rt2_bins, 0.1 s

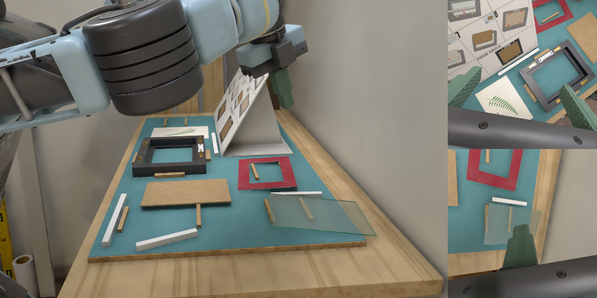R 613 -142 222, 34 8 -94, 92 17 35, 0. L 490 308 273, 36 -43 -83, -82 -57 -6, 110. Base. Camera 333 -789 384, 23 91 -34, 97 -25 -2

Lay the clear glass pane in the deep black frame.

0 121 122 122 129 119 111 227 128 128 128 128 128 128 0 128 128 128
